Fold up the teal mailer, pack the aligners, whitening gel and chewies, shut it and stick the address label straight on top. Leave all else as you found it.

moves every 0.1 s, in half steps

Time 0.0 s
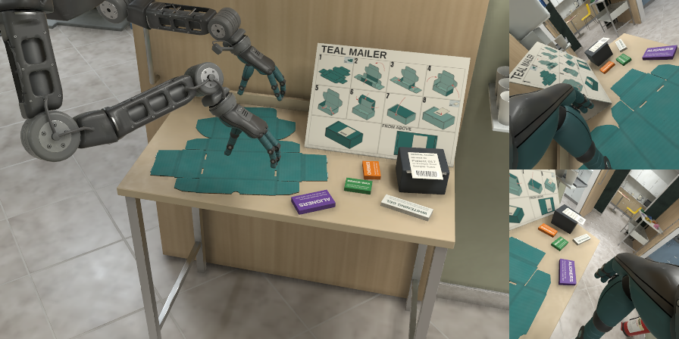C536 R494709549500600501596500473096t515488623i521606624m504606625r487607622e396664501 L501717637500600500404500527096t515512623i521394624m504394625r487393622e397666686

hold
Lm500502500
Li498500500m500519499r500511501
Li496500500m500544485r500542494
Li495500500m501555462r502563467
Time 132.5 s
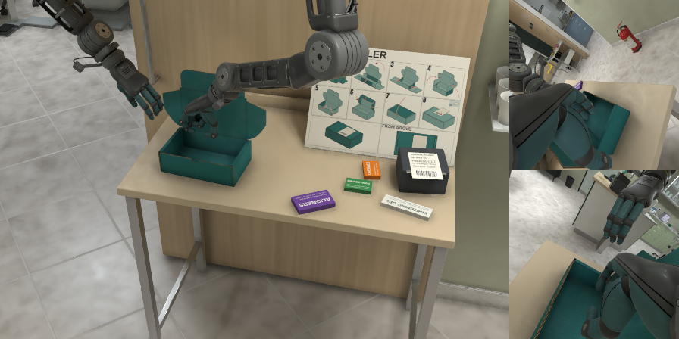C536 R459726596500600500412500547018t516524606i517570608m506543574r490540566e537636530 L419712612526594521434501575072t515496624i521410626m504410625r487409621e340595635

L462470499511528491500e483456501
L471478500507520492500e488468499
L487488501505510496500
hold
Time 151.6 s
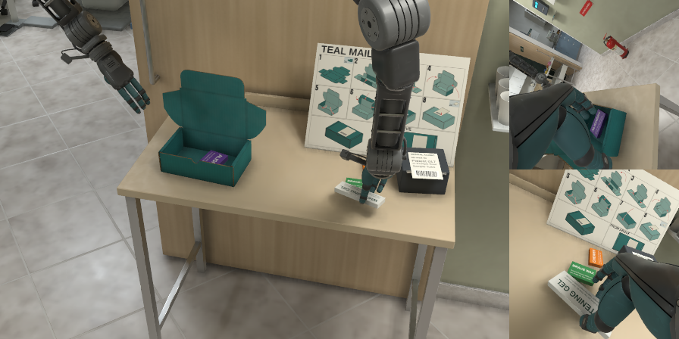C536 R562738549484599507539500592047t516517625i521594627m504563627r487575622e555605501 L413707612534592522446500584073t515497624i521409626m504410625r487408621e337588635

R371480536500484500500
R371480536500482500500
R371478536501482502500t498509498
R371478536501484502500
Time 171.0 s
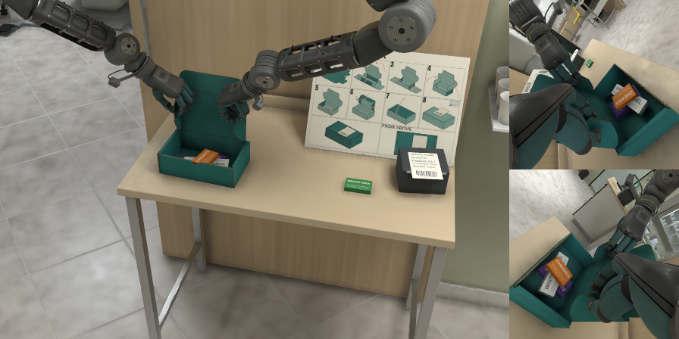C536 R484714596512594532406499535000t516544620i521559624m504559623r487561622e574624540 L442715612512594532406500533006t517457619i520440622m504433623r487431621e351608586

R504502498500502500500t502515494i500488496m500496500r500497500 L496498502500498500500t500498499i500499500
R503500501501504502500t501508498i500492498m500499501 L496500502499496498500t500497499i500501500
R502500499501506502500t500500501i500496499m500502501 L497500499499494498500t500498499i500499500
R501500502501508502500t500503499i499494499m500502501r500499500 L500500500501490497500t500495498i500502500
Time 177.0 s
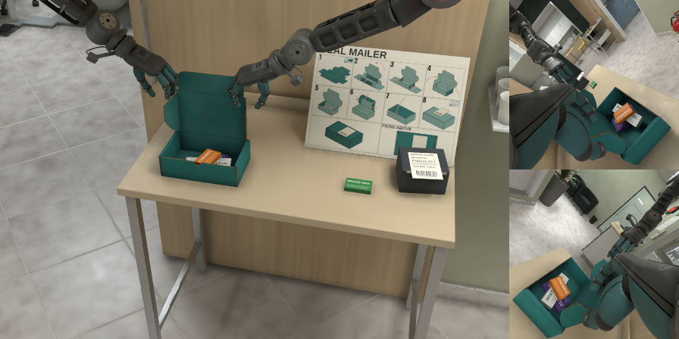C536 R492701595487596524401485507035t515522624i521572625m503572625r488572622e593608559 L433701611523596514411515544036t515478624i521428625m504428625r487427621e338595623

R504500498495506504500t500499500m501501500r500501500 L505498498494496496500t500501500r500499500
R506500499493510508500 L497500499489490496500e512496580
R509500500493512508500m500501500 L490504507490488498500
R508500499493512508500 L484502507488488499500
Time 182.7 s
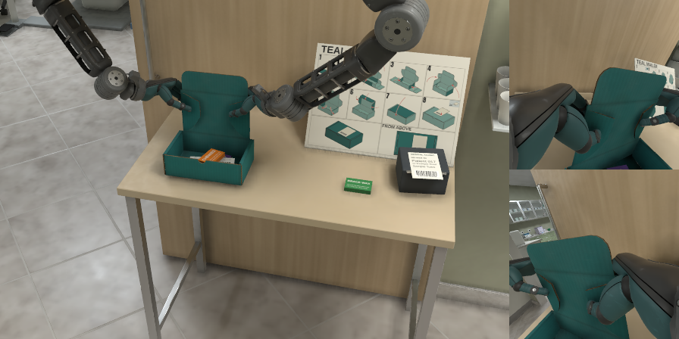C536 R481715610424564515509488599005t515540621i520561624m504558623r488560622e573627549 L451716618573563475459512410001t515458621i520440624m504443623r487441621e359621636

R484502503m500499500 Lt502492497i501508498
Rt502514495 Lt501494498i501506498m500499500
Lt501495499i500506499m500499501
Rt502512496i500490497 Lt501496499i500505499m500499501
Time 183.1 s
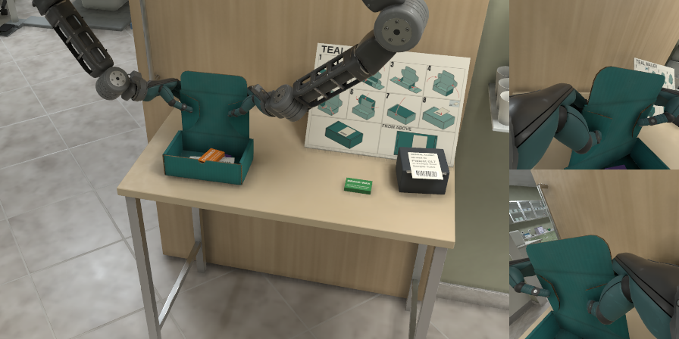C536 R480715610424563515509488599005t515540621i520561624m504559623r488559622e573627549 L452716617573563475459512410004t515460622i521440624m504442623r487442621e359621636

Rt502511496i500491497 Li500504499
Rt502510496 Lm500501500r500502500
Rt501506498i500495499m500499500 Lt501497499i500503499r500501500
Rt500501500i500499500m500499500 Lt500499500i500501500m500499500r500499500
R493502499t500498500i500502500m500502500r500502500 L502500499t500502500i500498500m500497500r500497500
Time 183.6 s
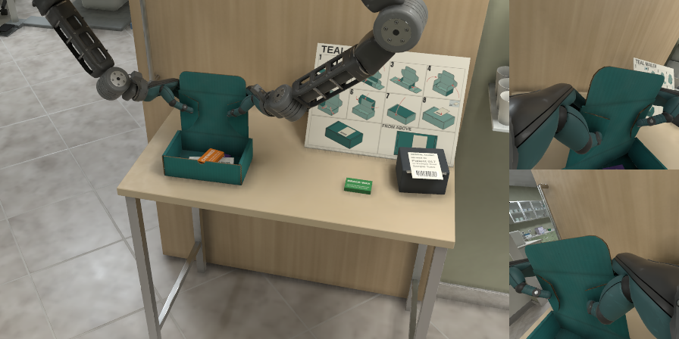C536 R480715610424563515509488599006t515540622i520562625m504559624r488559622e572628549 L452716617573563475459512410006t515461622i521440625m504442624r487443621e359621636

R496502495t500498500i500503500m500503500r500503500 L498500496t500503500i500496500m500495500r500495500
R501502493t500500499i500501500m500502500r500502500 L494500496t500500499i500499500m500499500r500498500
R505500491t500498500i500502500m500503500r500503500 L491500495t500501500i500498500m500498500r500497500
R507498490t500490501i500507500m500508500r500510500 L489500496t500510501i500492501m500492501r500490500
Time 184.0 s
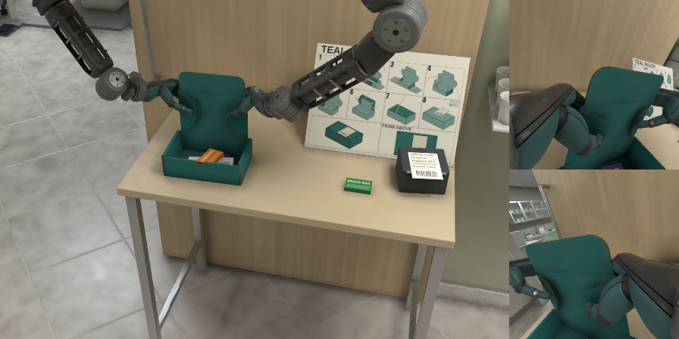C536 R479715609424563515509488599013t515537622i520566625m504563624r488562622e572628549 L452716616574563475459512410013t515465623i521436625m504439624r487439621e359621636

R508498490t500485502i501509500m500510501r500510500 L487498495t500514501i500490500m500491501
R511498491t500482502i501511500m500510501r500510500 L486498498t500516501i500489500m500491501r500490500
R512498492t500484501i501507500m500505501 L484498498t501514501i500495500m500494501r500493500
R514498492t500486501i500503501m500504501r500505500 L484500498t501513500i500497500m500494500r500494500
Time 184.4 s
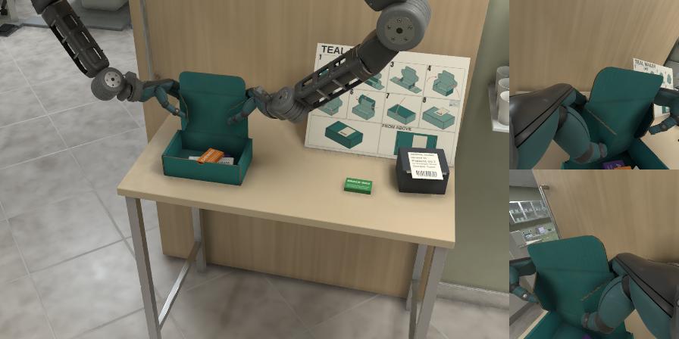C536 R482715607424563515509488599044t515517624i521578625m504574625r487574622e574626548 L449716616573563475459512410041t515482624i521424625m504428625r487427621e358620636

R516500491i500499500 L482500499t501507500
R518500492t500499500i500500501m500504500r500503500 L481498502t500501500i500498500m500496500r500496500
R524498494t500504500i500501500 L477498504t500497500
R525498493t500506500r500502500 L474500505t500496500m500498500
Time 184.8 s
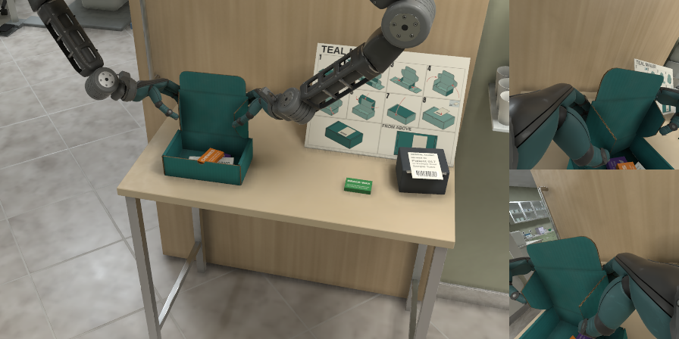C536 R485715605424563515509488599053t515510624i521579626m504578625r487578622e576624548 L444715616573563475458512410050t515488624i521422625m504423625r487422621e356618636

R530500493t500506500 L473500508i500499500
R532500492t500503500i500498500m500499500 L470500511
R537500494t500506500i500496500m500498500 L465498516
R545494493t500501500i500499500m499500500 L457494517
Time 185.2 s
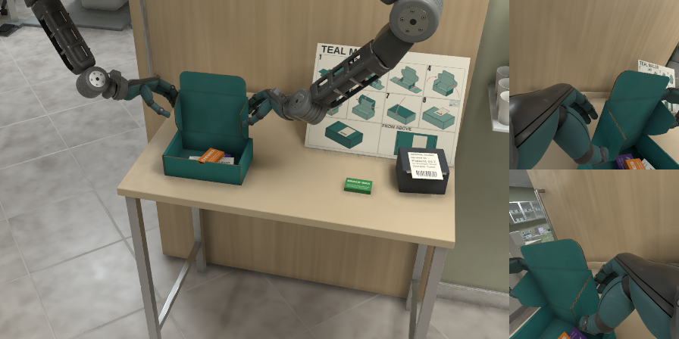C536 R492715604424563515509488599046t515516624i521577626m504578625r487579622e580621548 L438715618573563475458512410049t515485624i521422625m504422625r487421621e354616637

R557486490t500499500m500501500 L445486520
R560480488m500501500 L441480520
R552478490i500501500 L448478517e482466519
R535482491 L463484510
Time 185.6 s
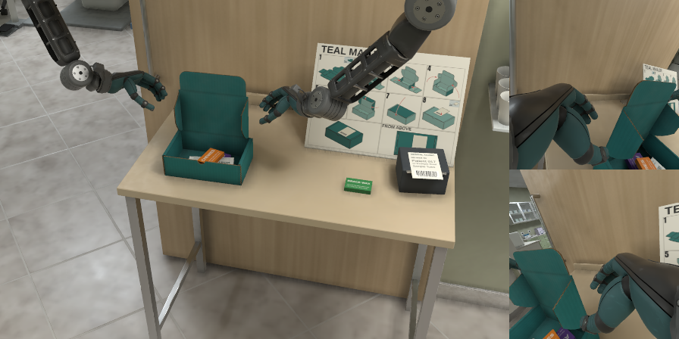C536 R504711601424563515509488599047t515516624i521578626m504578625r487579622e587614547 L427712622573563475458512410049t515485624i521422625m504422625r487421621e350609640

R518490496 L483492506
R505498498
hold
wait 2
R502500499 L504500498 B500501500
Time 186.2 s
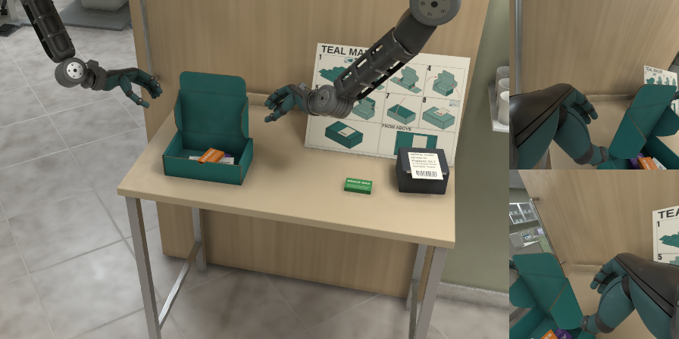C536 R506710601424563515509488599048t515516624i521578626m504578625r487579622e588612546 L425711623573563475459512410049t515485624i521422625m504422625r487421621e349607641

R506500499 L506500499 B499503500
R510500498 L508500499 B499505500
R511502495 L512500497 B499506501
R514500498 L516500497 B499507501
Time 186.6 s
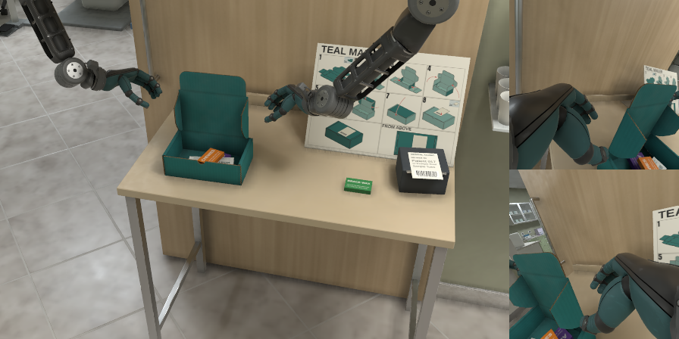C536 R506710601424563515509488599048t515516624i521578626m504578625r487579622e587611547 L424711623573563475459512410049t515485624i521422625m504422625r487421621e348608641

R519500494 L519500494 B499509501
R521500493 L520500495 B498510501
R522500495 L523500496 B498511501
R524500489 L525500491500502500500 B498512501
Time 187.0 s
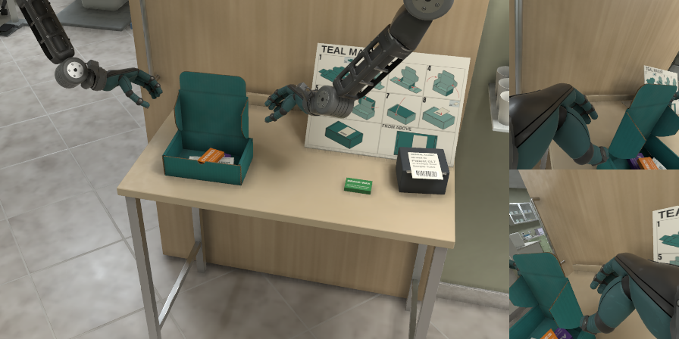C536 R506710600424563514508488599048t515516624i521578626m504578625r487579622e584609548 L425711622574563475459512410049t515485624i521422625m504422625r487421621e344609641

R528500494500502500500 L529500496 B498514502
R528500490 L527500492 B498515502
R529500491 L530500493 B498515502
R531500491 L533500494 B497516501
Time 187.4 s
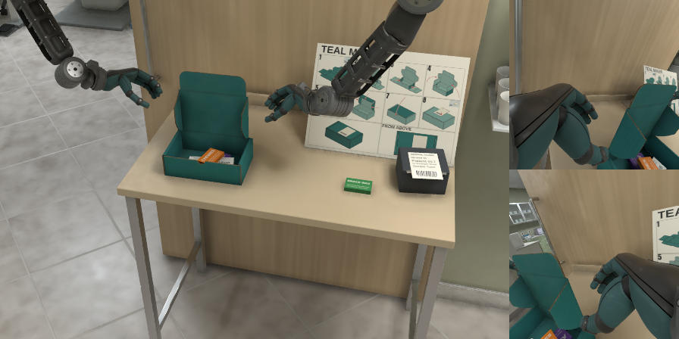C536 R506710601424563514509488599048t515516624i521578626m504578625r487579622e580607550 L425711623573563475459512410049t515485624i521422625m504422625r487421621e340612642

R533500490e511488506 L534500492 B497517502
R532500488 L533498490 B498517502
R534500492 L534498494500502500500 B498517502
R535500489 L535500491 B497517501
